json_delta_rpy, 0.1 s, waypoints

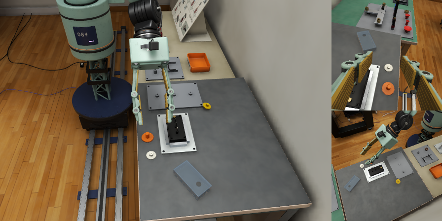R 978 342 131, 77 2 -64, 4 -100 2, 75. Base. Camera 1499 311 684, -70 9 -71, 11 99 2

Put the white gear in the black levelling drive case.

{"arm": {"position": {"x": 30.3, "y": -8.8, "z": -23.4}, "rotation": {"roll": 1.2, "pitch": -3.6, "yaw": -2.0}}, "base": {"forward": 0.4, "left": 0.0, "turn_left": 0.0}}
